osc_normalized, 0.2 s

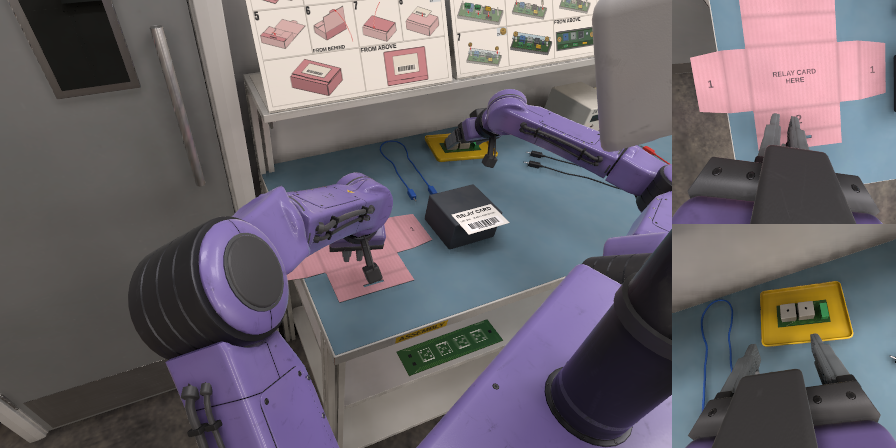R 545 -615 82, 57 -36 -74, -51 -86 2, 73. L 464 -126 66, 29 -24 -93, -62 -79 1, 14. Base. Camera 87 263 646, 54 -49 -68, -67 -74 0

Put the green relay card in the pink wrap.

[0.060, 0.014, 0.001, 0.000, 0.001, 0.007, -0.55, 0.048, 0.010, 0.002, 0.000, 0.001, 0.007, 0.70, -0.039, 0.000, -0.014]
